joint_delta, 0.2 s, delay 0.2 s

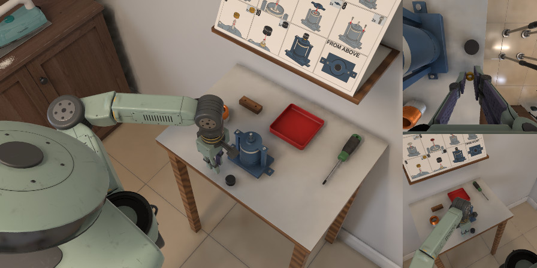R joints -78 101 81 133 76 89 34, 566 58 47, 0 0 -100, -100 0 0, 16. Torso joints 598. Base. Camera 140 -396 1064, 38 45 -81, 66 -74 -10

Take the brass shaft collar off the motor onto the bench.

R496483540514540481496484 B500500500
